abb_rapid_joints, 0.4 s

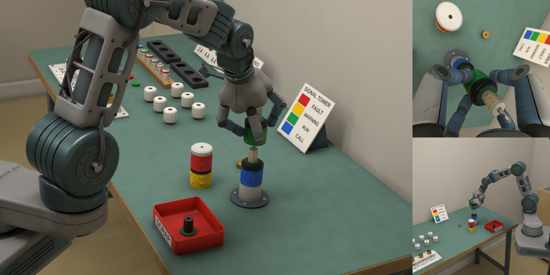R joints 81 -65 16 107 -3 29 40, 558 -280 188, 45 -7 -89, 52 -79 33, 47, tips 0 -33 157, 32 0 157, 0 34 157, -34 0 157. Torso joints 596. Base. Camera -675 -787 852, 79 40 -47, 47 -88 5
MoveAbsJ [80.9,-64.9,16.4,107.2,-3.5,29.2,39.8], vmax, fine, tool0;
g_MoveTo 47.3;
Set_thumb [0.0,-32.8,156.9];
Set_index [32.4,0.0,156.8];
Set_middle [0.0,33.5,157.0];
Set_ring [-33.8,0.0,156.7];
Set_torso [595.9];
Set_base [0.0,0.0,0.0];

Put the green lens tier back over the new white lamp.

MoveAbsJ [84.4,-69.1,22.9,108.3,-2.9,21.5,39.8], vmax, fine, tool0;
g_MoveTo 32.6;
Set_thumb [0.0,-24.9,153.9];
Set_index [22.4,0.0,153.8];
Set_middle [-2.0,21.5,153.0];
Set_ring [-21.4,0.0,152.4];
Set_base [-0.1,0.0,0.0];
